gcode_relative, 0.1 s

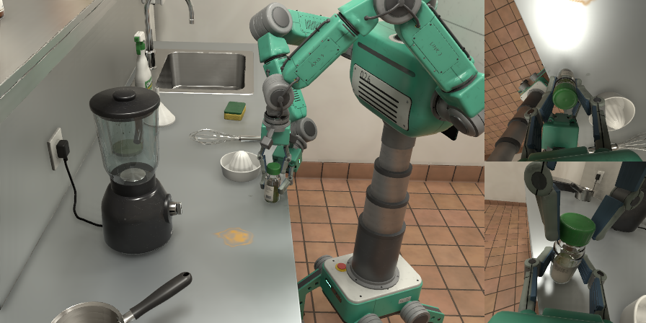R 491 117 44, 68 65 -34, 69 -72 0, 41. L 491 117 104, -1 0 -100, 89 -47 0, 38. Camera 985 1174 807, -31 -80 -51, -94 34 2

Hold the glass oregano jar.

T1 G91 G1 X0.0 Y0.0 Z0.0 A0.0 B0.0 C0.0 S31.7
T2 G91 G1 X0.1 Y0.1 Z-1.3 A0.0 B0.0 C0.0 S28.7
